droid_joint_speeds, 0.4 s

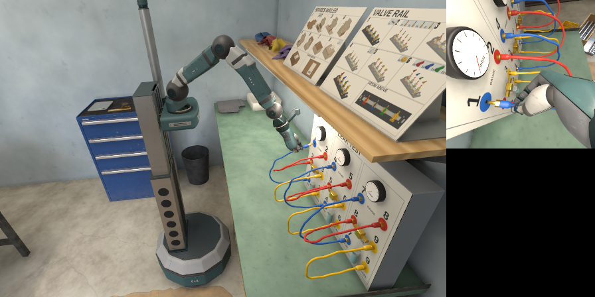R joints 29 46 99 4 96, 636 -278 282, 69 30 -65, -18 -81 -56, 0, tips 13 35 126, 17 52 126, 6 46 63. Torso joints 873. Base. Camera 190 -1246 909, 6 85 -52, 99 -10 -6

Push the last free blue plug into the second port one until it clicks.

[-0.01, 0.03, -0.05, 0.02, 0.01, 1.00, 0.000, 0.000, 0.000, 0.000, 0.000, 0.000, 0.000, 0.000, 0.000, 0.000, 0.000, 0.000, 0.000]
